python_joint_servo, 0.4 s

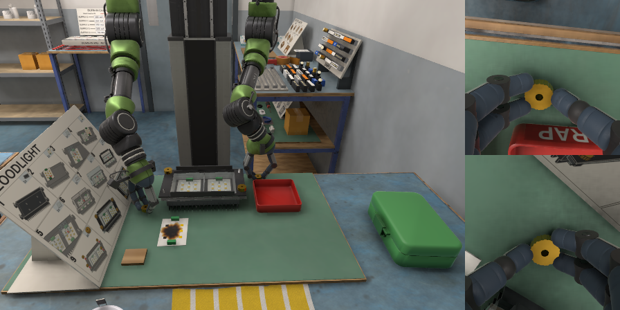R joints -4 9 52 45 -37 108, 506 -141 790, 0 1 -100, -70 -71 -1, 15, tips 0 -17 144, 12 16 146, -12 15 146. L joints -18 -6 69 -38 -81 -59, 356 202 791, 0 0 -100, -1 100 0, 15, tips 0 16 144, 12 -16 146, -12 -16 146. Torso joints 837. Base. Camera 1183 70 1347, -87 4 -50, 5 100 1
right.servo_j([-0.075, 0.154, 0.905, 0.787, -0.645, 1.884])
right.gripper.move(0.015)
right.move_thumb(0.000, -0.017, 0.144)
right.move_index(0.012, 0.016, 0.146)
right.move_middle(-0.012, 0.015, 0.146)
left.servo_j([-0.318, -0.100, 1.206, -0.670, -1.411, -1.028])
left.gripper.move(0.015)
left.move_thumb(0.000, 0.016, 0.144)
left.move_index(0.012, -0.016, 0.146)
left.move_middle(-0.012, -0.016, 0.146)
torso.move(0.837)
base.move(0.000, 0.000, 0.000)

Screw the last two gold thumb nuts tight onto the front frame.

right.servo_j([-0.072, 0.066, 1.196, 0.648, -0.821, 2.045])
right.gripper.move(0.000)
right.move_thumb(0.000, -0.004, 0.139)
right.move_index(0.012, 0.005, 0.142)
right.move_middle(-0.012, 0.005, 0.142)
left.servo_j([-0.318, -0.166, 1.439, -0.652, -1.561, -1.109])
left.gripper.move(0.000)
left.move_thumb(0.000, 0.002, 0.139)
left.move_index(0.012, -0.004, 0.143)
left.move_middle(-0.012, -0.004, 0.142)
